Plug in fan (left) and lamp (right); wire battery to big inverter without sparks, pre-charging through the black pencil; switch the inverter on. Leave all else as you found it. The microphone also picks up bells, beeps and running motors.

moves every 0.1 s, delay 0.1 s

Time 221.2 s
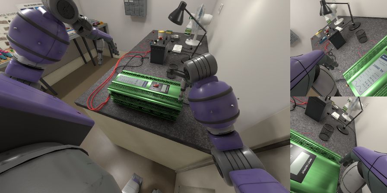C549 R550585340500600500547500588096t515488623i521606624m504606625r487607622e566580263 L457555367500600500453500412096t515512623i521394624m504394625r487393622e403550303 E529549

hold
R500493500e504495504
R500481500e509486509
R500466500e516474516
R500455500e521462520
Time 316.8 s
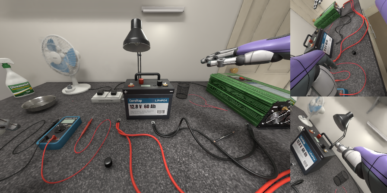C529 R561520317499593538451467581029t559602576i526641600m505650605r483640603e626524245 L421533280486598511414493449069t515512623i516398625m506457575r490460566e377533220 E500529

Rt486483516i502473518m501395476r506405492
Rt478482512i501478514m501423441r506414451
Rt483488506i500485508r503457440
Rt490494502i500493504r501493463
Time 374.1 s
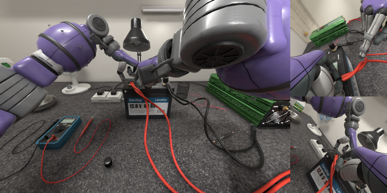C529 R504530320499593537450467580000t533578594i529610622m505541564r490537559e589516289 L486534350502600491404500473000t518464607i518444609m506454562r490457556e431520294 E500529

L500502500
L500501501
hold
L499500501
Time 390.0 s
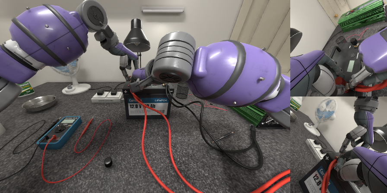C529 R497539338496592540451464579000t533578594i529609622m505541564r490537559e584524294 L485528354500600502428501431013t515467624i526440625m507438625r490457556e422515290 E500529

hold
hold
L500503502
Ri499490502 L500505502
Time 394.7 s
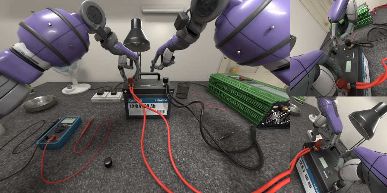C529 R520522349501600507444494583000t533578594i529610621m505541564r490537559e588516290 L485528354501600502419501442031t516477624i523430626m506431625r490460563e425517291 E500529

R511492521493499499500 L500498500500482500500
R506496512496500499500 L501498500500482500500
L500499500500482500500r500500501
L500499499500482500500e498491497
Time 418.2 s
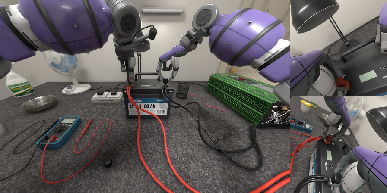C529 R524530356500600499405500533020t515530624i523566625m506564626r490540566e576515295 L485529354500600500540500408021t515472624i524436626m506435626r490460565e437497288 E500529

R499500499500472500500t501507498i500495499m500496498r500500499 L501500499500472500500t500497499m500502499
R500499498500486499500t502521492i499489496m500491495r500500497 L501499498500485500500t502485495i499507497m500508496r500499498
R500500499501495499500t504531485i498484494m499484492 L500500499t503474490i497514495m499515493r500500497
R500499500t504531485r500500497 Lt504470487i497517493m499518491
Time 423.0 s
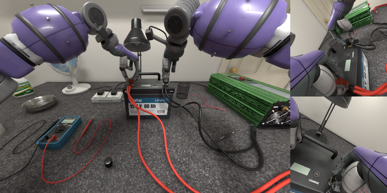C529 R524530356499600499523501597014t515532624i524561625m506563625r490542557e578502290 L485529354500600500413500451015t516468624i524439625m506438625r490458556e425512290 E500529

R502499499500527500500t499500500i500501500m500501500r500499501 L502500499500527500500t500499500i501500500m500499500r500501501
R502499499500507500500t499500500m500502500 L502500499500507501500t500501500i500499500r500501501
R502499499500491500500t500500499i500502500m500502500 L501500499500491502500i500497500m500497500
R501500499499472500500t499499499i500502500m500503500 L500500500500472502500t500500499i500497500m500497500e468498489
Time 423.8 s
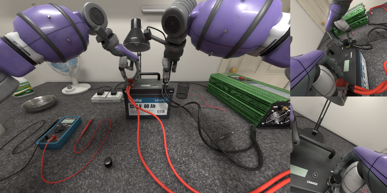C529 R524530356500600499510501599022t515529623i524565625m506566625r490541557e581503289 L485530354499600500421499439023t516472624i524434625m505434625r490458557e423510288 E500529

R500500500500442501500i500499499 L500500500500444500500m501500500r500501505
R499500500500443502500i500498499 L500500500500444499500t499500500r500501506
R500500500500443502500t501498501i499500500r500499505e487514511 L500500500501443500500i499501500m501501500r500501506e532476502
R500500501501445502500t501502501i499502501m500496500r500499509 L501500501500444500500t499496500i499505500m500505500
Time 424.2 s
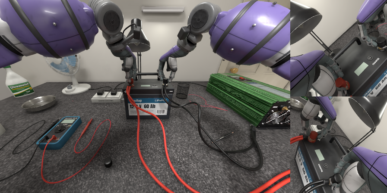C529 R524530356501600499433501574022t514529623i525565625m506566625r490541557e587512290 L485530354500600499491499400024t516473624i524434625m506434625r490459562e425501285 E500529

R500499501501448501500 L501499501500448500500
R499500500501457501500t500504500m500501500 L500499500500457500500t500496500i500505500m500502500
R499501499501471500500i500498499m500498499 L500500498500472501500t500501500i500501500e529494502
R500500499501486500500t501513496i499492498m500494497r500500498 L500500498499486501500t502488497i499505498m500507497r500500499
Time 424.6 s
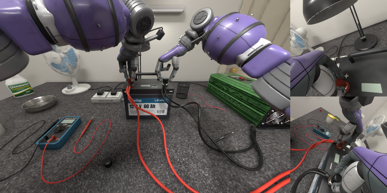C529 R524530356499600499400499509021t515530624i524567626m506564625r490540566e572513295 L485530354500600500561500421018t514470624i524438625m506436626r490460566e441495288 E500529

Rt502525490i498487496m500487495r500500497 Lt503478493i498511496m499512495r500500497
R500500500500499499500t504532485i498485495m499484493r500500497 Lt503474490i498514495m499515493
Rt503531486r500500497 L500500499500500500500t504473489i498514495m499515493r500500497
R499499500t503528488i499488496r500500497 Lt504472488i497516494m499516493r500500497
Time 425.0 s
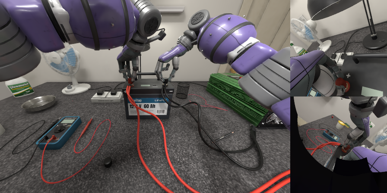C529 R524530355499600500400499496015t516533623i523562624m506563625r490540563e567512296 L485530354500600500570500429015t514468624i524438625m506437625r490460563e445494288 E500529

Rt503529487i498488496r500500497
Rt503531486i498487496m500484493r500500497 Lr500499497
Rr500501497
Lt503474489r500499497
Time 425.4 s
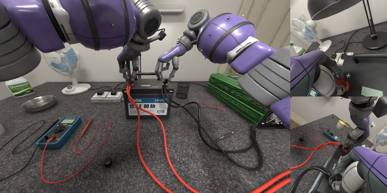C529 R524530356500600500400500496014t516533624i523561624m505563625r490540559e566512297 L485530354500600500570500429014t515467624i524438625m505438625r490460560e445494288 E500529

Lt503476490i498515495m500514494
R500500500500505500500t502528488i498489496m501486494r500501498 L500500499500504500500t503478491i498514495m500513494r500499498
R500500501500512500500 L500500499500511500500t502479492i498513496m500513495
R500500501500524500500t501523491i498492497m500488495r500501499e532504493 L500500499499523499500t502480493m500512495r500499499
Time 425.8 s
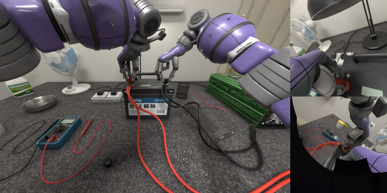C529 R524530355500600499400500499014t516533624i524561624m506563625r490541557e568512296 L485530354499600500569500427014t515467624i524438625m505438625r490459557e445494288 E500529

R500500500500537500500t501518493i499494498m499490496r500502499 L500500500499537499500t501480493r500499499
R500500500500547500500t501521492i498493497m499489495 L500500500500547500500t499482494i498512496m500511496
R500500500500553500500t501524491i498491497m500488495 L500500499500553500500t498483494i498511496m501510496e459516494
R500500501500556500500t501525489i498490496m499487494 L500500499499556499500t498483494i498510496m501509496
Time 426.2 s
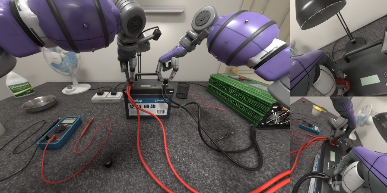C529 R524531356500600499411500546015t516533624i524561624m506563625r490544555e583514292 L485530354499600499527500404014t517468624i524439625m505438625r490457556e432497287 E500529

R501500501500557500500t502528488i498489496m499486494e506480490 L500500500499556499500t498484495
R501500501500556500500t502531486i498487495m499484493 L501500500500556499500t498483494
R502500501499556500500e480476501 L501500500500556499500t499480493i498511496m499511495
R502500501499556500500 L501500500499556500500t500479492i498511496m499512495
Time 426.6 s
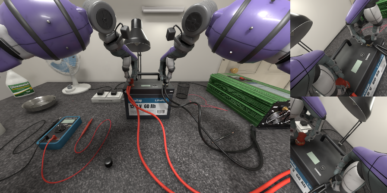C529 R524531356500600500473500596014t516533624i523561624m506563625r490544555e586507288 L485530354499600499447499415015t515468624i524439625m506438626r490457556e421507286 E500529

R502500501500557500500t502527488i498489496m500486494 L501500500500557500500t500478492i498512496
R503499500500552499500t501519493i499493497m500491496e458485508 L501500500500551499500t500485495i498508498m500508497
R503499500500536499500t500505499i500498500m500498500 L502500499500535500500t500496499i499501499m500502499
R503499499500518500500t499500500i500501500m500501500 L502500499500517501500t500501500i500499500m500499500
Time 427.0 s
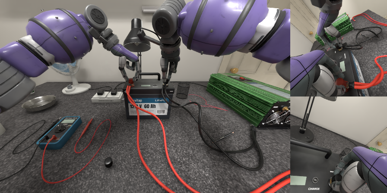C529 R524530356499600500549501587014t516533624i524561624m506562625r490544555e572499290 L485530354500600499403500477014t516468624i524439625m506438625r490457556e432512292 E500529

R503500499500499500500t500499500i500502500m500502500 L502500499500499501500t499501500i500498500m500498500
R502500499499482500500i499502500m500502500 L501500500500482501500t499501500i500498500m500497500e478499494
R500501500499463500500t499500499i500502500 L500500500500463501500t500501499i500497500m500497500
R500501500499449501500i500501500 L500500500500450501500
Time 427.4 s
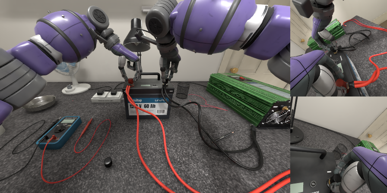C529 R524530356500600500547500588020t517529624i524564624m506565625r490544555e574500290 L485529354499600499404499473020t515472624i524437625m506436625r490457556e429511291 E500529

R501500499499443501500e540518491 L501500499501445500500e470487482
R500500499500442501500i500498500 L501500500501444500500i500499500m500499500r500501504
R499500499500443501500 L500500500500444499500t500500501i500499500m501499500r500502506
R500500500500442502500 L500500500500443499500r500503507e513475495
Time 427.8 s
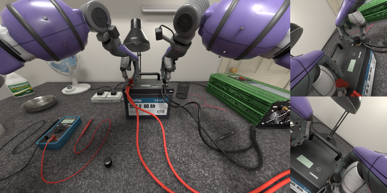C529 R524530356501600499468501595021t516529624i524565625m506565625r490544555e587508288 L485530354498600499453499412023t516472624i524435625m506434625r490458558e422504285 E500529

R500500500500443502500i499497499 L501500500501444500500r500501505
R500500500500443502500t499501501i500501500r500496511 L501499500501444500500t500497500i500503500m500504500r500500505
R500500500501447501500t499502501 L500499500500447500500t500495500i500504500m500505500r500500503e543483505
R500500501501451501500t499503501i500502501 L500500500500451500500t499495500i500504500m500506500
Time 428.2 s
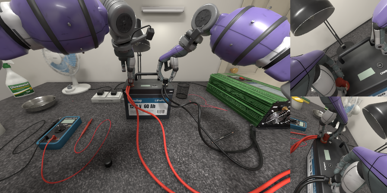C529 R524530356500600499413501550021t516530624i524565625m506565625r490542558e583514292 L485530354500600500522500402022t516472624i524435625m506434626r490460565e430497286 E500529

R500500500501465500500t500503499i499500500m500498499 L500500499500465501500t500497499i499500500m500502499
R499500499500480500500t501516495i499492498m500491497r500501498 L500500499500480501500t502485495i498506498m499507496r500500498
R500500500500499499500t503528488i498485495m500486494r500500497 L500500499500498500500t504474489i498512495m499513493r500500497
R499499500500514499500t503532485i498485495m500484493r500500497e520501494 L500500499499514500500t505469486i498515494m499515492
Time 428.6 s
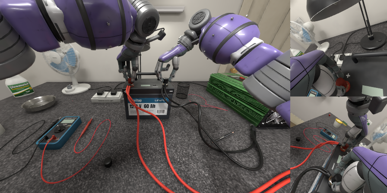C529 R524530355499600499400499499017t516532624i523564625m506564625r490540565e568512296 L485530354500600500568500427017t514469624i524437625m506437625r490460566e444494288 E500529

R500499500500531499500r500500497 L500500499499530500500i498515494r500500497
R500499500500543499500t504532485m499484493r500500497 L500499500500542500500t504469486i497517494m499516493r500500497e462506494
R500499500500550500500r500500497 L501499500500550499500
R500500501500555500500m499483493r500500497 L501500500499555499500r500499497e461519495
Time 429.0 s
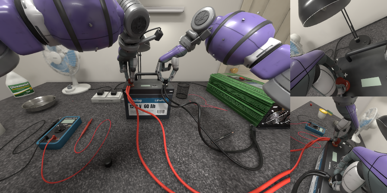C529 R524530356501600499411501546014t515534624i523562624m506563625r490540561e584513291 L485530354499600500527500404013t517466624i524438625m505438625r490460561e430497286 E500529

R500500501500557500500t504530486r500501497 L501500500499557499500t502471487i497516494m501514494
R500500501500557500500e499476492 L501500500500557500500t501473488i497515494m501513494r500499497
R501500501500558500500t503529487i498488496m499485493r500501498 L501500500500557500500t501474489i497514495m501513494r500499497
R501500501500558500500t503528487i498489496r500501499 L501499500500557500500t500475490m500512495
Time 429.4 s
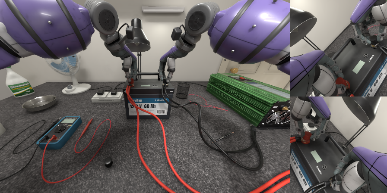C529 R524530356500600499462501593014t515533624i523562624m506563625r490541558e587507288 L485530354499600499457499410014t517467624i524438625m505438625r490459558e421505285 E500529

R502500501500556500500t503527488r500501499 L502499500499556500500t500476490i498513495r500499499
R503499501500555500500t503525490i499490497m500487495r500501499e457482508 L502500500500555500500t500478492i499512496m500510496r500499499e538505518
R503499500500543500500t501512497i500495499m500494498 L502500499500543500500t500490497i500505498m501504498
R503499500500527500500t499500500i500501500m500501500r500499501 L502499499500527500500t500499500i500499500m500499500r500501500
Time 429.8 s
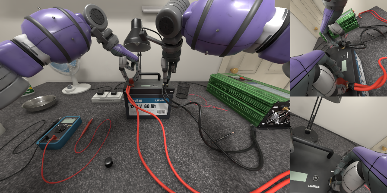C529 R524530356500600499542501591014t516533624i523562624m506563625r490542556e574499290 L485530354499600500405499469014t517467624i523438625m505439625r490458556e430511291 E500529

R502500499499507500500t499500500m500501500r500499501 L503500499500508501500t500501500i499498500m500498500r500501501
R502500499499491500500t500500499i499503500m500502500 L502500498500491501500i499498500m500498500
R501500499499472500500t500500499i500502500m500503500 L500500499500472502500t500499499i500497500m500497500
R500501500499455501500i500502500m500502500e539510491 L500500500500455501500t500499499e460495485
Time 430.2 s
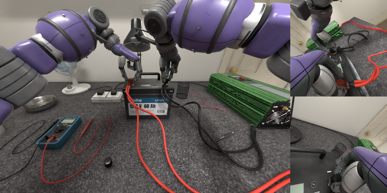C529 R524530356500600500557500582019t516530625i524564625m506564625r490542557e569497290 L485529354500600500401500486020t516472625i523436625m505437625r490458556e434511293 E500529

R501501499500446501500 L501500500500446500500t501500499i500500501
R500500499500442501500i500499500 L501500499500444500500i500501500
R500500500500441501500 L500500500500443500500e493476487
R500500501500443502500i500497500 L500500500500444499500t500501500i500499500r500501503
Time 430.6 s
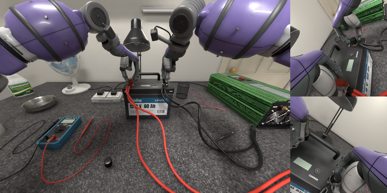C529 R524530356501600499489501599021t516530624i524566625m506566625r490542557e584504288 L485530354499600499436499423021t517471624i523435625m505435625r490458557e421507286 E500529

R500499500500441502500 L500500500501443499500t499501500m501499500r500501505
R500499500500442502500t499499500i500501500r500499504e488516511 L501500500501443500500t498502501m501500501r500501509
R500500500500444502500t499503500i500502500m500496500r500499509 L500500501500444500500t498498501i500504500m501504500
R500500500501448501500 L500500500500448500500t499497501e546485506
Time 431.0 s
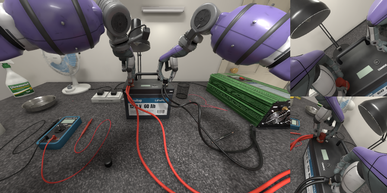C529 R524530356501600499419501558021t516530624i524565625m506566625r490541558e585512290 L485530354500600500512500401023t516472624i523434625m506434625r490460562e428497285 E500529

R499501500501458500500m500501500r500500505 L500500500500458501500t500495500i500505500m500505500
R499500499500472500500t500504499i500498500m500498499 L500499499500472501500t501494498i500502499m500503499
R500500499500485500500t501517494i499491498m500492497r500500498 L500500498500485500500t502481493i499508497m499509496r500500497
R500500500t503529488i498485496m499485494r500500497 L500500499500494500500t504471487i498514494m499515492
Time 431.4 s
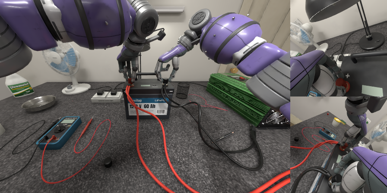C529 R524530355499600499400499498019t515531624i524565625m506565625r490540566e567511296 L485530354500600500569500427017t515469624i524438625m506437626r490460566e445493287 E500529

Rt503531486i498486495m499484493r500500497 Lt504470487i497515494m499516492r500500497
Rt503531486m499483493r500500497 L500499499i497515494r500500497
Rr500500497 Lt504470487i497516494m499517492
Rr500500497 Lr500500497
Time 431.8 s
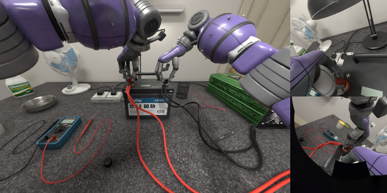C529 R524531355499600499400499496014t516534623i523561624m505563625r490540562e567511296 L485530354500600500571500429014t515467623i523438625m506437625r490460562e445494288 E500529

R499499501500505500500r500500497 L500499499499504500500r500499497
R499499501500512500500 L499499499499512500500t503472487m501515492
R499499501501524499500t502531486r500501497 L499499499500524500500t502473488i498515494m501515493r500499497e476500496
R500499501500538499500e541502487 L500499500500537500500t501474489m501514493
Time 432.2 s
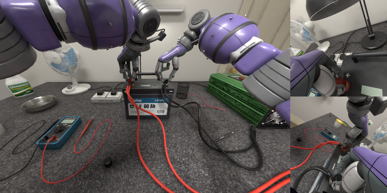C529 R524531355499600499400499504013t516533623i523561624m504563625r490540559e570512296 L485530354499600500565500424014t516467624i523438625m505438625r490459559e443494287 E500529

R500499501500548500500 L500499500499547499500t500475490i498515495m500514494r500499498
R500500501500553500500t501529486i498489496r500501499 L500500500499553499500t500476490i497514495m500513494
R500500501501557500500e521483484 L501500500500557499500i497513495r500499499e463520495
R501500501500558500500t501528488i498490497m501485493r500502499 L501500500500557500500t499478491m500512494
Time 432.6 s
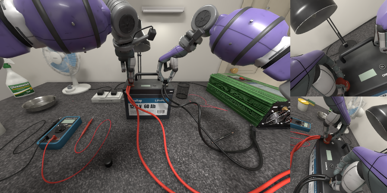C529 R524531355501600499421501562013t516534623i524561624m504563625r490542556e586512290 L485530354499600499507499400014t517467624i524438625m506438625r490458556e428498285 E500529

R502500501500557500500 L501499500500556500500i498513496
R502500502500557500500 L501499500500556500500
R502500501500557500500t501527488e469476504 L501499500500557500500t500475490m499513494
R503500501500556499500t501526489i498491496m500485493 L501499500500556500500
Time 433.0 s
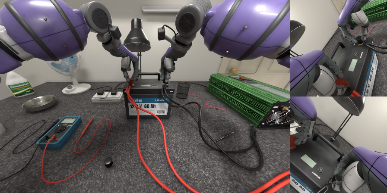C529 R524530355500600499493501600014t516533624i523561624m505563625r490544555e584503288 L485530354499600500431499427014t516468624i523438625m506438625r490457556e422508286 E500529

R503499500499552499500t500518494i499494498m500490496 L501499499500551500500t500484495i499508497m500508497
R504499500499536499500t500504499i500499500m500498499 L502499499500535500500t500496499i500502499m501502499
R504499499500518499500t500499500i500501500m500501500 L502499499500518501500t500501500i500499500m501499500
R503500498500499500500i500502500m500502500 L502499499500499502500t499501500i500498500m500498500e500496498
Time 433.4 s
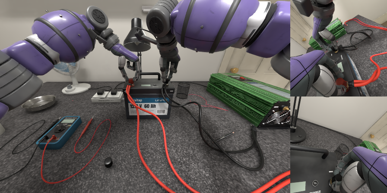C529 R524530356500600499560501580016t516531624i524561625m506563625r490544555e568497290 L485530354501600500401501490016t517470624i524438625m506438625r490457556e437511293 E500529

R502500499500482500500t499500499i500502500m500503500 L501500499500482502500t499501499i500498500m500497500e478498493
R501500500499463501500t499499499i500502500m500503500 L500500500500463501500t500500499i500497500m500497500
R500501499499449501500t499500499m500501500e541514491 L500501500500450500500t500500499
R500500499500443501500 L501499499501445500500
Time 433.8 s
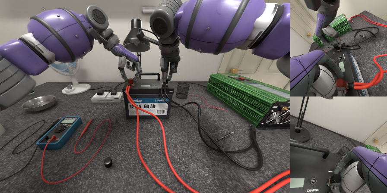C529 R524530356500600499539501592021t516529624i524564625m506566625r490544555e574498289 L485530354499600499407498464021t515472624i523436625m506435625r490457556e428511291 E500529

R500500499500441501500i500499500 L501500499501443500500e485477484
R500500500500442501500 L501500500501444499500r500501503
R500500500500442502500e509520503 L500500500500443499500t500501501r500502506
R500500500500443502500t500499500 L500500500500443499500i500499500r500503507
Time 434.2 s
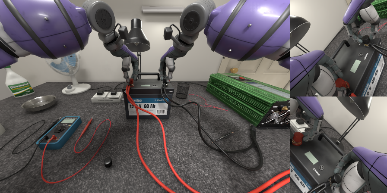C529 R524530356501600499459502591022t515529623i524565625m506566625r490544555e587507288 L485530354499600500462499408022t516472623i523435625m506434625r490457556e421502284 E500529

R501500501501443502500t500500501i500502500m501497500r500497511 L500499500500443500500t500499501i500503500m500504500r500501507e538477503
R501501501501447501500t500501501m501496500 L500500501500447500500t500496500i500504500m500505500
R500500500501452501500t500502501m500496500 L500500500500452500500t500495500m500502500r500500503
R499501499500465501500t500504500i500501500m500501500 L500500499500465501500t500499500i500499500
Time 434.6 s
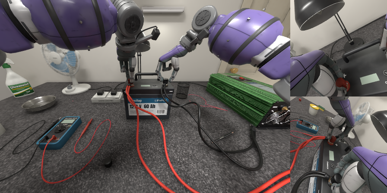C529 R524530356500600500405500532022t515529624i524566625m507565625r490541564e580513293 L485530354500600500541500409020t516471624i523436625m507436626r490460565e435494286 E500529

R499500499500480500500t500502499i499500500m500499499 L501500498500480501500t501488496i499505498m499506497r500500499
R500499499500498499500t501514496i499494499m500492497r500500498 L501500499500498500500t503475491i498512496m499513495r500500497e504497499
R500499500500514499500t502525490i498487496m499486494r500500497 L500500500500514500500t504468486i498517494m499517492
R500500500500531499500t502519493i499492498m499490496r500500497 L500500499499530500500r500500497
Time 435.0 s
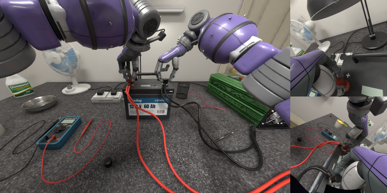C529 R524531356500600499400500504017t515532624i523563624m506563625r490541565e572512295 L485530354500600500565500424015t515468624i523438625m506438625r490460564e442492286 E500529

R500500500500543499500t502515495i499496499m499491497r500500497e543500484 L501500499499543500500t504468486i498517494r500500497
R500499500500550500500t502518494i499495499m500489496r500500497 L501500500499550500500t503469486i497517494
R500500500500554500500t502521492i499493498m500488495r500500497 L501500500500554499500t503470487r500499497e461518495
R500500500500556500500t503525490i499491497m500486494r500500497 L501500500500556499500t503472487i496515494m500515493
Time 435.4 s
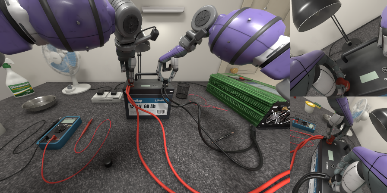C529 R524531356501600499416501554016t515533624i523563624m506563625r490541562e585512291 L485530354499600499517499401014t516467624i525438625m506438625r490460561e430496285 E500529

R500500500500556500500t503528488i499489496m499484493r500501497e498476492 L501500499500556500500t503474489i497514495m500513494r500499497
R501500501500557500500t503530486i498488495m499483492 L501500500499556500500t502476491i498513496m500512495r500499497
R501500501500557500500t503529487i498489496m499484492r500501498 L502500500499557500500t502477491
R502500501500556500500t503528488i498490497m499485493r500501498e464479506 L502500499500556500500t501478492i498512496m500511496r500499498
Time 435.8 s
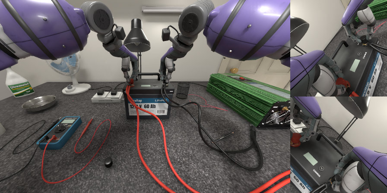C529 R524531356500600499493501600014t516533623i523562624m506563625r490542558e582501288 L485530354499600499432499427014t516468624i524438625m506438625r490458557e422508287 E500529

R502499500500556500500t502523491i499492498m499487495 L502500499500556500500t501481493i498510496m500509496r500499499
R502499500500543500500t501511497i499496499m500494498r499500500 L502500499500543500500t500491497i499504498m500504498
R502500500500527500500t499500500i500500499m501500500r500499501 L502500498500528500500t499500500i500499500m500499500r500501501
R502500499499508500500t499500500i500501500m500501500 L502500498500508501500t499500500m500498500r500501501
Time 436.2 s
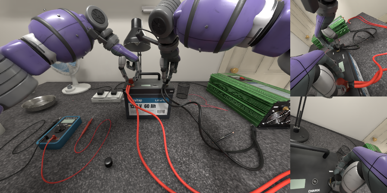C529 R524530356500600499554501584015t516532624i523562624m506562625r490542556e570496289 L485530354500600501402500483015t517469624i524438625m506439625r490457556e433511292 E500529

R502500499499491500500t500500499i500502500m500502500 L502500499499491502500t499500500i500498500m500498500e492497497
R501500500500472501500 L501501500499472502500t500500499i500497500m500497500
R500501500500455501500m500502500e539509491 L500500499500455501500t500501499i500497500m500497500e460494484
R500501499500445501500 L500500499500446500500
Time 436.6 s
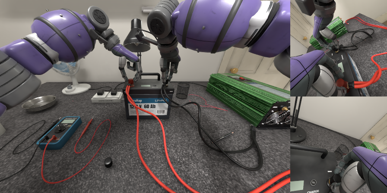C529 R524531356500600499547501588020t517529624i523564624m507564625r490541557e572497289 L485530354499600500404499473021t515472624i524436625m506436625r490458556e431511291 E500529

R500499499500441501500t499502500i500499500 L500499499500443499500t501500500
R500499500500441501500 L501500500500444499500t500501500r500501504e494475487
R500500500500442502500i500497499 L501501500501444500500r500501505
R499500500500443502500 L500500500501444500500r500501506
